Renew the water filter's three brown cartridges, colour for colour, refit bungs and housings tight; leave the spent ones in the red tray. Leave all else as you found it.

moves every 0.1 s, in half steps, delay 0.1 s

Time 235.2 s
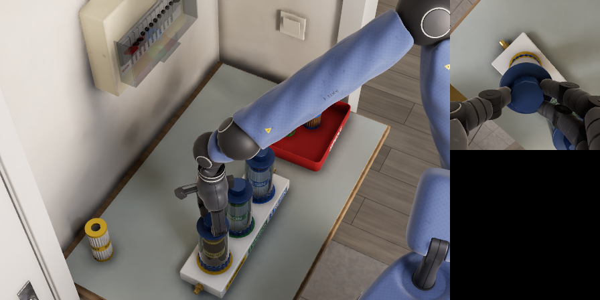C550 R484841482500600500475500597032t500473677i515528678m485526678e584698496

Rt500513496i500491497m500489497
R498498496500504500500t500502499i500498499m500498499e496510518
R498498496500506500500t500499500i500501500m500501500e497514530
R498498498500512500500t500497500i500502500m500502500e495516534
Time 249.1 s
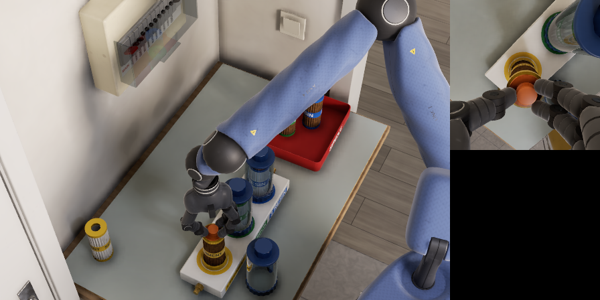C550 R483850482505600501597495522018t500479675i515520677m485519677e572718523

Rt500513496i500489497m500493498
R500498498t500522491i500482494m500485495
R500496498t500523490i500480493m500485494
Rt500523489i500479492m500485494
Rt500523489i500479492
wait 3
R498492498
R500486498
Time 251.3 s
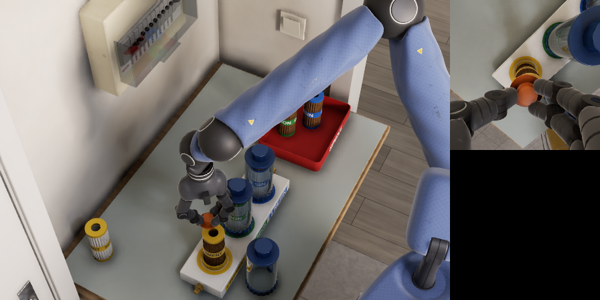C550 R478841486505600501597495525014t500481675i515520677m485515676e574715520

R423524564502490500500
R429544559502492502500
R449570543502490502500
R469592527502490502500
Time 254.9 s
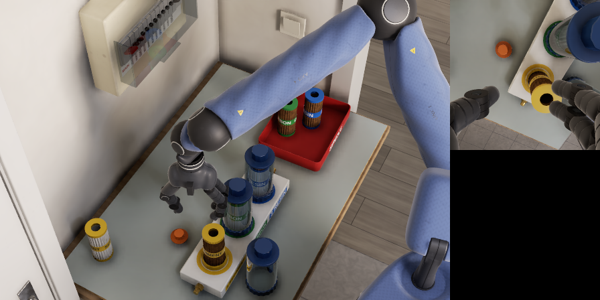C550 R475841489502600500599498488066t500455677i515543678m485544678e572720525

R543526459498530498500
R522528478498528498500e494520520
R504520490500518498500
hold
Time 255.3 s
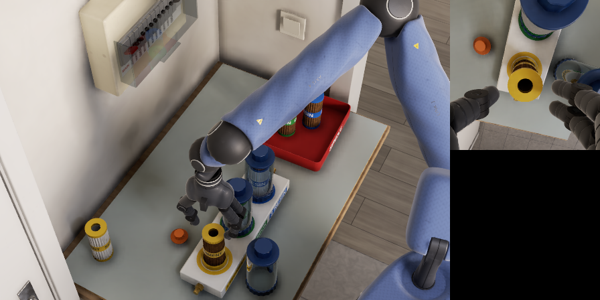C550 R483846482502600500595498468066t500455677i515543678m485544678e575723530

hold
hold
R500524500
R498548500
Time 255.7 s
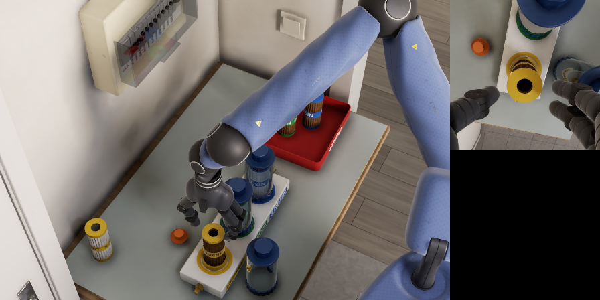C550 R483847482502600500594498467066t500455677i515543678m485544678e574723530

R496550500
R498534500
R500516496500500502500
R502504496
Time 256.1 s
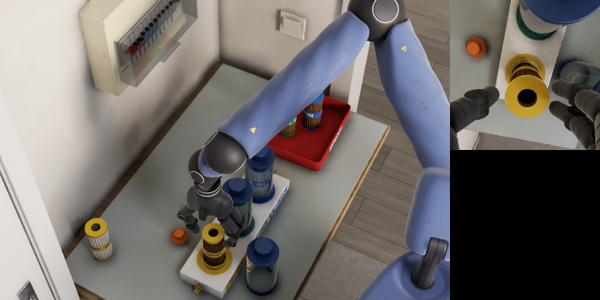C550 R482856483503600500594497467066t500455677i515543678m485544678e570728533

hold
hold
Rt500504500i500496501m500496500
Rt500512500i500488501m500488500
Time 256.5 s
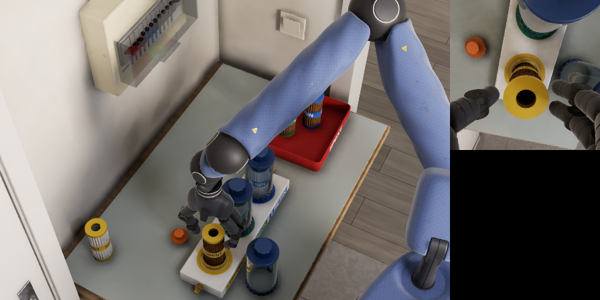C550 R483856483502600499594498467066t500455677i515543678m485544678e570728534

Rt500512500i500488500m500488500
Rt500504499i500497499m500497499
Rt500512497i500491498m500492498
Rt500523492i500482495m500484495
Rt500531489i500475493m500477493
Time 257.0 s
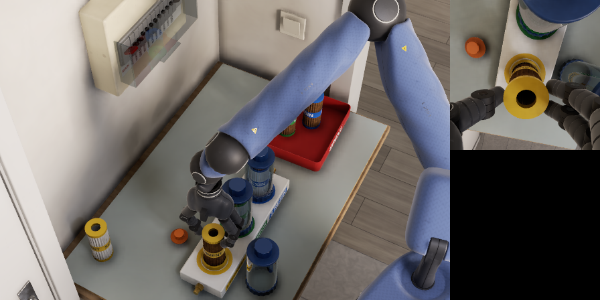C550 R483856483502600499594498467047t500465676i515535678m485534678e570728534

hold
R500494496t500531488i500474492m500476493
R500484496
R500472496
R500460496t500530489m500477493
R500452496e518476488
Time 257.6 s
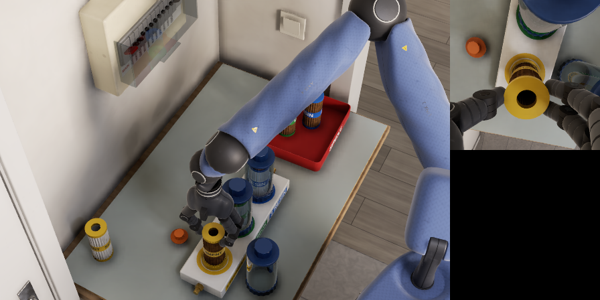C550 R483855483502600500594498467044t500466676i515534678m485533677e571728533

R500426498i500475493e526466481
R502404498500502500500e536458475
R508394502e545456473
R516396506500502498500t500529490i500476493m500478494e553454471
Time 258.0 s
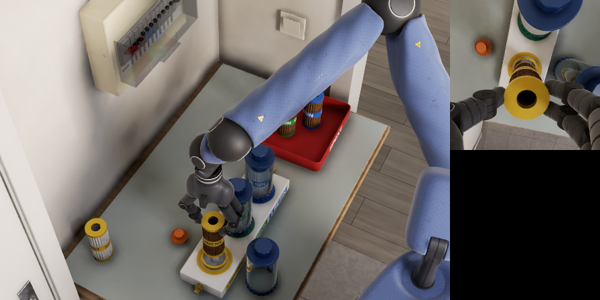C550 R483840483502600499594498466044t500466676i515534678m485533677e577720530

R528396513e563456475
R540400519e572458481
R559412529500502500500e586464492
R577430536
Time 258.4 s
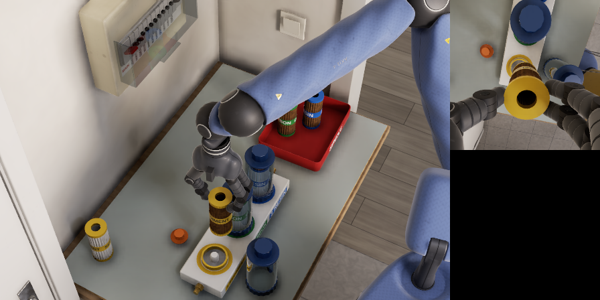C550 R489819486502600499594498466044t500466676i515534678m485533677e591711525

R591458544
R597482550502502498500
R597504554e597508532
R595516554e595514534
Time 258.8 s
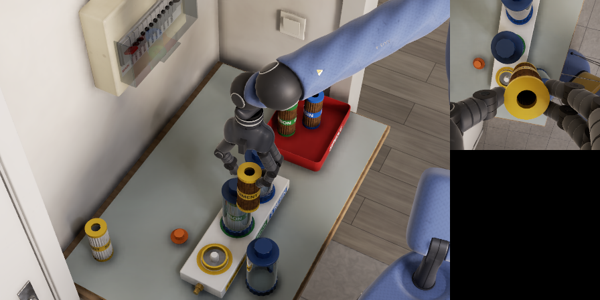C550 R507809495501600499593499464044t500466676i515534678m485533677e613708528

R591522560500502498500e593520534
R585524568e589524532
R576524578e581526530
R566524585502502498500e571528529
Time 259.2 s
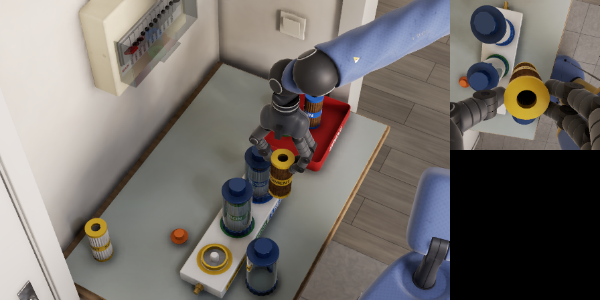C550 R526814508501600499593498463044t500466676i515534678m485533677e633712535

R552524593e559528527
R542524599t500528490i500477493e547528525
R528522605e532526523
R518522608502502498500e518524524
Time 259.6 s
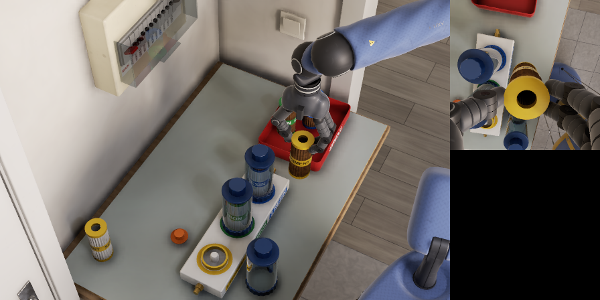C550 R539819528501600498593498463044t500466676i515534678m485533677e647718541

R508522610e504524524
R500522610e494522522
R496526610504502500500e488522522
R494530608
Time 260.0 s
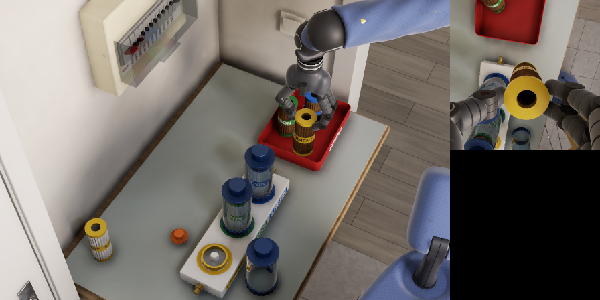C550 R542824551502600498592497462045t500466676i515534678m485533677e649723545

R494536606504502500500
R496546598
R498564574e481536534
R497576546502502500500e485538534
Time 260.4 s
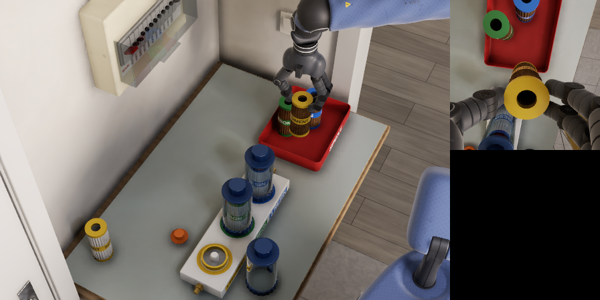C550 R541833573502600498592497461044t500466676i515534678m485533677e646729551

R496576520
R498566504504502500500
R498538496
hold
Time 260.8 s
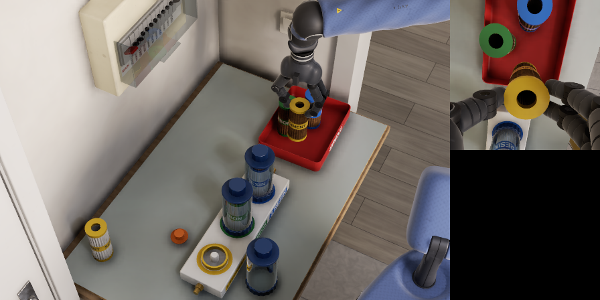C550 R541848580502600499591497460044t500466676i515534678m485533677e644736558

hold
hold
R496524498
R492550500
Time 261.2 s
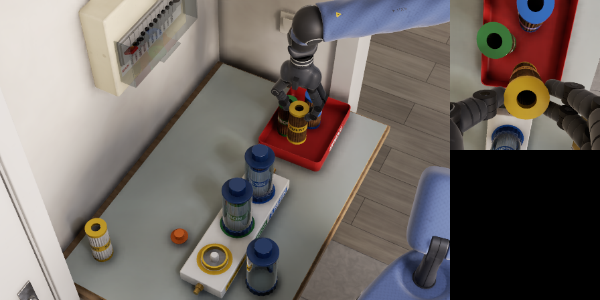C550 R541850579502600499591498459044t500466676i515534678m485533677e644736558

R494564500e486534524
R496556500e490528520
R500542496e496524518
R498524496e498518514
